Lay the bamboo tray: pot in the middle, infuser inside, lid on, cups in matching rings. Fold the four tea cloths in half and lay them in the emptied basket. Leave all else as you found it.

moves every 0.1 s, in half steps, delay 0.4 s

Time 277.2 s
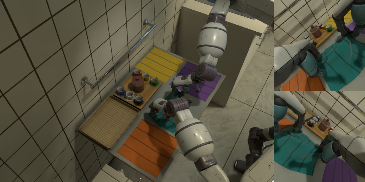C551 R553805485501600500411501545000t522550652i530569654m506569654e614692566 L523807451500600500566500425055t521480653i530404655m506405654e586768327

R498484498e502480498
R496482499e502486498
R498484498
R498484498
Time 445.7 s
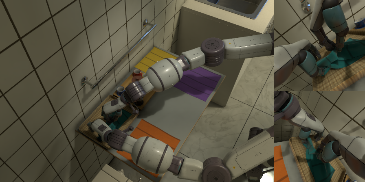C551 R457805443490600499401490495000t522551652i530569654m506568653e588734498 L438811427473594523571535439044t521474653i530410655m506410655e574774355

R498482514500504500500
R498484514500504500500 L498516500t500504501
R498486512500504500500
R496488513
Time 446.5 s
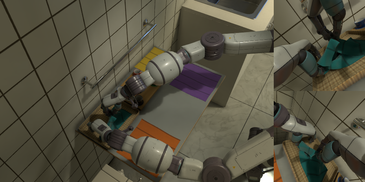C551 R456796448489599500401489501000t522551651i530569654m506568653e588729504 L438811427473594523571535439043t523473653i530410655m506410655e574774355

Lt496508501
R498500502
Lt495508501
hold
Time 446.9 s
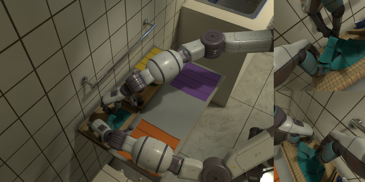C551 R456795449489599500401489502000t522551651i530569654m506568653e588728506 L438811428473594523571535439042t524473653i530410655m506410655e574774355

Lt495509501
Lt495509501
R496504499500500502500 L500512498t494509500
R493506495 L501506496500502500500
R491506495501500504500 L501496492498502498500
R490504498 L502486490496502499500
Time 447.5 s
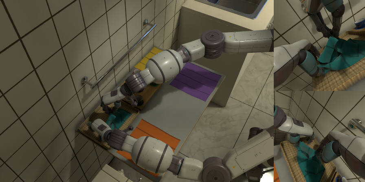C551 R456795450489599500401489502000t522551651i530569654m506568653e588728506 L438811428473594523571535439043t523473654i530410655m506410655e574774355

R488500502499500506500 L505476491495500497500
R488494504499500506500 L507470491495500495500t502498500
R489494508501500506500 L507468491495500493500t504494500
R487494508501500506500 L504470489495500493500t504493500
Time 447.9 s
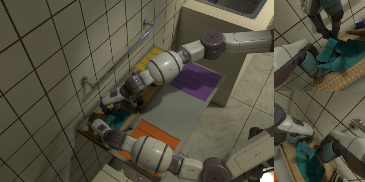C551 R454796449487599501401487502000t522551651i530569654m506568653e588728505 L438810427475594522571534438049t518479654i530410655m506410655e574774354

R485494510499500506500m500499500 L501472490495500495500
R487494510499500506500 L501474490495500495500
R489496510501500506500 L501478492495500495500
R491496509501500506500 L499480494495500495500
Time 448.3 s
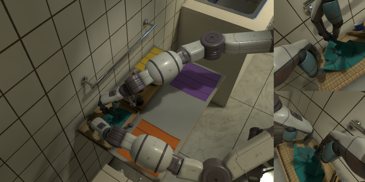C551 R452795450483599500401483502000t521551651i530569654m506568653e588728504 L440805425478596519572529437049t519479654i530410655m506410655e572771352

R495496507 L499488496
R497498505 L500492498498502498500
hold
L500498500500500498500
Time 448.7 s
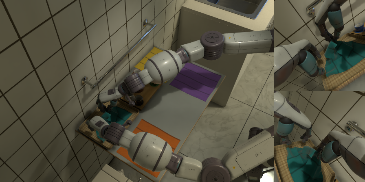C551 R449793452478598500402478502000t521551651i530569654m506567653e588728504 L440799422482597515573523436045t521475654i530410655m506410655e571767351

hold
hold
L500506502502500502500
R500500502 L499512506503498504500
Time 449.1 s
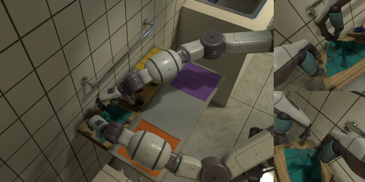C551 R448793453477597500403477502000t521551651i530569654m506567653e588728504 L440798422484598514573521435044t521475654i530410655m506410655e569765352

R501502506500502500500 L498520510505498507500
R503502508 L498522512507498509500
R503500508500502500500 L498528512507498509500
R503500508 L498530512507496509500
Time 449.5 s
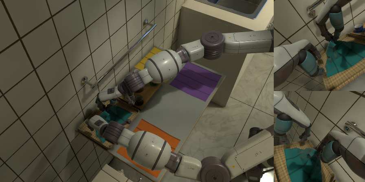C551 R448793453477597500403477502000t521551651i530569654m506567653e588728504 L440798422483598515573522436044t521475654i530410655m506410655e569765352

R503500508500502500500 L498530510505496507500
R505502507 L499530506505498503500
R503500506500502500500 L497524505503498504500
R501500506 L499522504
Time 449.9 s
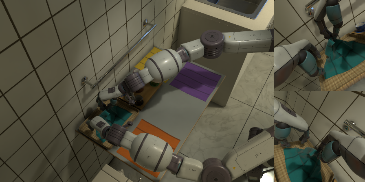C551 R448793454477597501403477503000t521551651i530569654m506567653e588728506 L439803425477595519573530438044t521475654i530410655m506410655e572770352

L501514504502500502500
R502500502 L500508502
L500504500
hold
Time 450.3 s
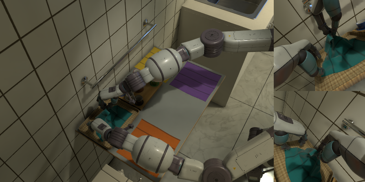C551 R449793456477597501403477504000t521551651i530569654m506567653e588728508 L439809427474594521573534441044t521475654i530410655m506410655e574774353

hold
hold
L498506500
L496512503
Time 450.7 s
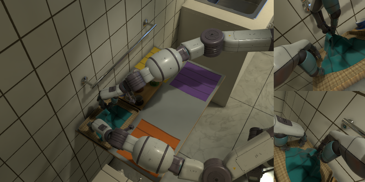C551 R449793456477597501403477505000t521551651i530569654m506567653e588728509 L439810427474594522573534441044t521475654i530410655m506410655e574775354

L497516505
L498518502
R498502500 L498518502t500501500
hold
L498516502t500503500
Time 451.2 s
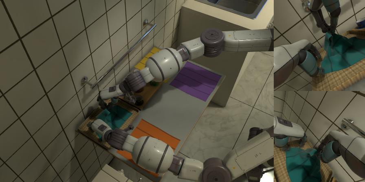C551 R449793456477597501403477505000t521551651i530569654m506567653e588728509 L438811427474594522573535441044t521474653i530410655m506410655e574775355

Lt500504501
L498516502500500502500t500505501
Lt500506501
hold
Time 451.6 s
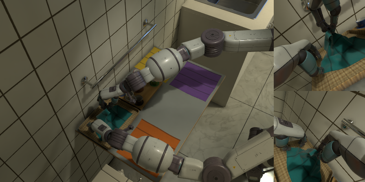C551 R450793456477597501403477504000t521551651i530569654m506567653e588728509 L438812427474594522573534441041t521471653i530410655m506410655e574775355

Lt500506501
Lt500507501
L500516500
Lt500508501
hold
Lt500509501
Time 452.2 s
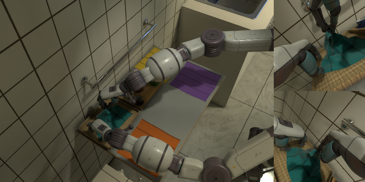C551 R450793456477597501403477505000t521551651i530569654m506567653e588728509 L438812427473594522573534441042t521472653i530410655m506410655e574775355

R498502502500502500500
R499500504 Lt500510501
R501500506500502500500 L500518502
R503498508500502500500
R503498510500504500500 Lt500510502
R502496512500504500500 L500518500t500511502
R502498512500504500500
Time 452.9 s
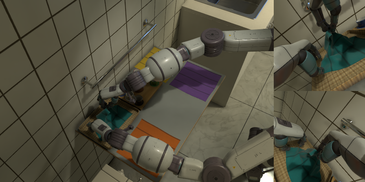C551 R450792457477597501403477506000t521551651i530569654m506567653e588728509 L438812427473594522573535441042t521472653i530410655m506410655e574775355

R502498512500504502500
R501498510500504500500
R501498510500504500500 Lt501511501
R501498508 Lt501512501
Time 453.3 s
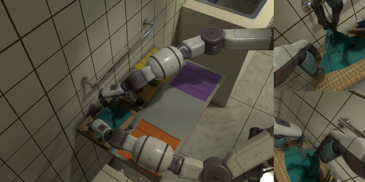C551 R451791459477597502403477508000t521551651i530569654m506567653e589727512 L438812428473594522573535441043t521473653i530410655m506410655e574775355

R501500508502502500500
Lt500512500
R498502502500502500500
hold
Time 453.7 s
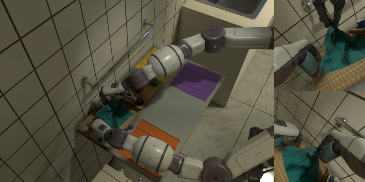C551 R452790461476597502404476511000t521551651i530569654m506567653e589726515 L438812428473594522573535441043t521473654i530410655m506410655e574775355

Lt500512501
R498502500
hold
hold
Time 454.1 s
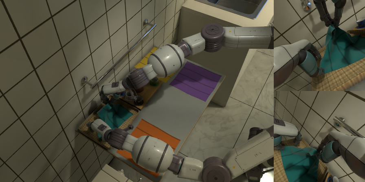C551 R452790462476597503404476512000t521551651i530569654m506567653e589726516 L438812428473594522573535441044t521474653i530410655m506410655e574775355

L500520500
R496504501
R496506501
hold
R496504499
hold
Lt500512502
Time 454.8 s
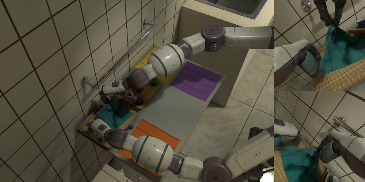C551 R452790462476597503404476512000t521551651i530569654m506567653e589726516 L438812428473594522573535441044t522474653i530410655m506410655e574775356

hold
hold
L502522500
R496504499
R493508497
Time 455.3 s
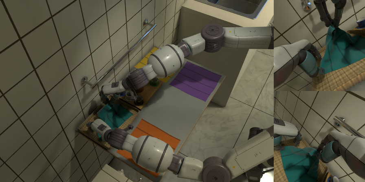C551 R452790462476597503404476512000t521551651i530569654m506567653e589726516 L438812428473594522573535441044t522474653i530410655m506410655e574775356

R489514496500502498500 Lt500512500
R485520494500504498500
R482524490500504498500
R482526489500504498500
R482526490500506498500 Lt500512501
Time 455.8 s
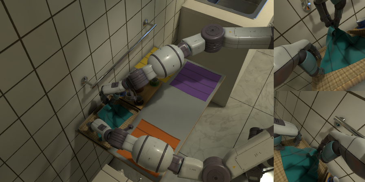C551 R452791462476597503404476512000t521551651i530569654m506567653e589726515 L438811428473594522573535441044t521474654i530410655m506410655e574775356

R485528492
R484530490502504498500
R485528492500504498500
R487524492500504500500 Lt500512501
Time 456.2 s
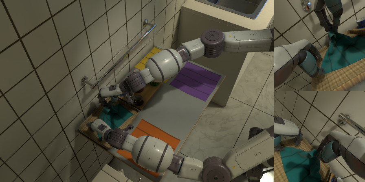C551 R449795460478597503404477515000t521551651i530569654m506567653e588729507 L438812428473594522573534441045t521475653i530410655m506410655e574775355

R490522498502504500500
R491518495
R492512499500502500500
R496508499
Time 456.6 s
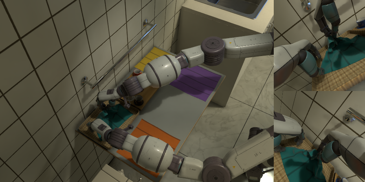C551 R446800458479598503404479518000t521551651i530569654m506567653e588732495 L438812428473594522573534441045t521475653i530410655m506410655e574775356

Rt501500500i500498499m500502500
Rt500494501i500502500m500506501
Rt500490502i500506501m500508501
Rt500490502i500507501
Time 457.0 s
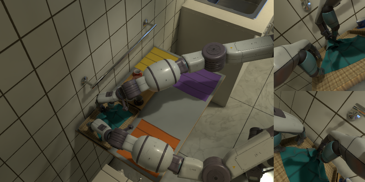C551 R445803458480598504404479520000t521551651i530569654m506567653e588734488 L438812428473594522573534441045t521475653i530410655m506410655e574775355

Rt500494501i500504501
Rt500498500i500501500 Lt500511501
hold
Rt500498500i500502500m500503500
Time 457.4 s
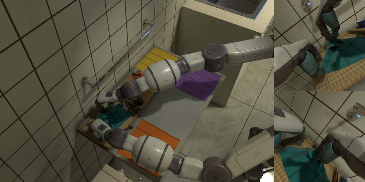C551 R445804458480598504404479520005t521546652i530571654m506572654e588734488 L438811428473594522573534441045t521475653i530410655m506410655e574775355

Rt500497500i500503500
hold
hold
Rt500498500i500502500m500502500
Rt500497500i500503500m500504500
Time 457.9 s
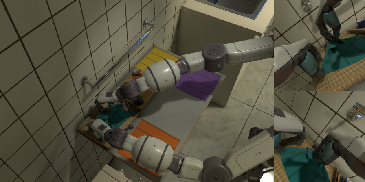C551 R445804458480598504404479520015t521540653i530575655m506575654e588734488 L438812428473594522573534441045t521475653i530410655m506410655e574775355

Ri500503500m500503500 Lt500510501
hold
R498500500t500498500i500502500m500502500 L502518500500500500500
R500494502500502498500t500498500i500502500 L502514500498500498500
R505484503t500497500i500502500m500502500 L504504499497502496500
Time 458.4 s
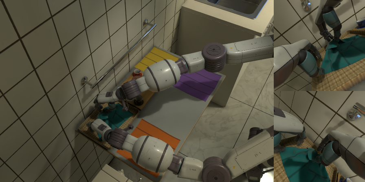C551 R445804458480598504404479520024t521536653i530580655m505580654e588734488 L438812428473594522573534441045t521475653i530410655m506410655e574775355

R513476504500504498500t500497500i500503500m500503500 L508492497495502495500
R523474507499506496500 L508486497495502493500
R531478507497508494500t500496500i500504500m500504500 L506486499493504491500t501500500
R535484507497508492500t500498500i500502500m500502500 L504490501491506491500t500493500
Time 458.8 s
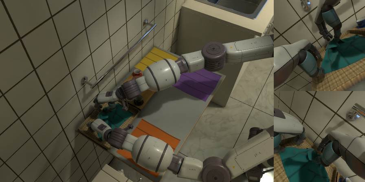C551 R445803458480598504404480521028t521534653i530582655m505583654e588734489 L438812428474594521573533441045t521476653i530410655m506410655e574775355

R539494506497508490500t501496500i500504500m500504500e503496544 L504494501491504491500t500491499
R541502506496508488500e506502542 L504496499490504489500
R541504506497508490500 L502494500490504489500
R541504506499508490500t500499500 L504496501490504489500
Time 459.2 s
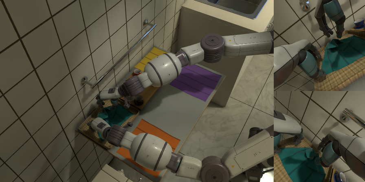C551 R450797459483598504405482526035t521530653i530586655m505586654e587730500 L440809427480597517573526437053t522483654i530410655m506410655e572772355

R541508506498508488500 L506496501490504489500
R535514505496508488500 L504496499492504489500
R529522504494506489500 L504496501493504491500
R521528505497504490500 L504500501493504493500
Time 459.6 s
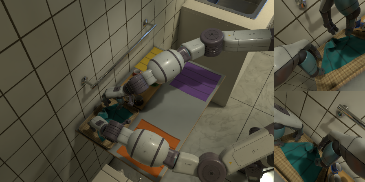C551 R459797461489599503406488532041t522527653i530589655m505589654e588729510 L441808427488599510573516434045t522475653i530410655m506410655e569768358

R515528506499504492500 L502500500493502493500
R510522502499504494500 L502498500495502495500
R506514501497502496500 L502498500497502496500
L502500500498500498500
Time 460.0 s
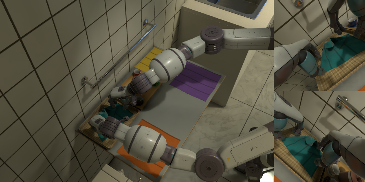C551 R467800462496600501407496537042t522527653i530589655m505589654e589729515 L442807427495600505572507431045t522475653i530410655m506410655e566764361

R500502500 L500500500
R500502500
hold
hold
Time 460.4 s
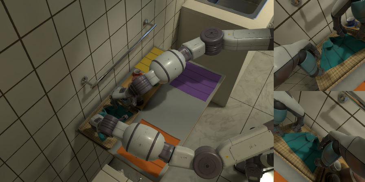C551 R469805463500600500408500539042t522527653i530589655m505589654e590731516 L443807427498600502571502430045t522475653i530410655m506410655e564762362

hold
hold
R502498500
hold
R502498500
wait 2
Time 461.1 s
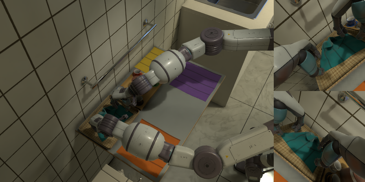C551 R469805463500600500408500539042t522527653i530589655m505589654e590731516 L443807427499600501571502430045t522475653i530410655m506410655e564762363

R502504500t500501500i500498500m500499500 L500502502500502500500i500501500m500502500
R504510499500498498500i500499500m501500500 L501504504t500496500i500504500m500504500
R508516497t500505500i500497500m500499500 L499506508500502500500
R510520497500496500500t500501500m500499500 L499506510502504500500t499500500i499500500m499500500
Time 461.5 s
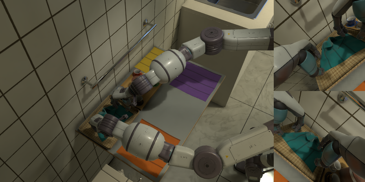C551 R469804463500600500408500539042t522527653i530589655m505589654e590731516 L443807427499600501571502430045t522475653i530410655m506410655e564762363

R513522494500494500500t500501500 L500508512502504502500t500497500i500502500m500502500
R513524494t500504499i500496499m500498500 L499510510502504502500t500499500i500501500m500501500
R509524495500496500500t499500500i500500499 L501514508
R506524499i500501500 L499516504t500495499i500503499m500502499
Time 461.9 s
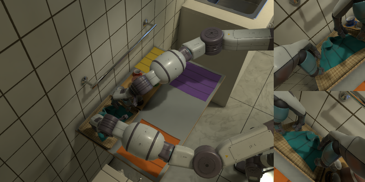C551 R470806463501600500407501538040t522528653i530588655m506589654e590732517 L443808427498600501570502429041t522473653i530412655m506412655e564762364

R502520500 L500516502t500499500i501500500m499500500
R500516500t500499500 L500514502i500499500
R500510500 L500510500m500499500
R500506500 L500508500
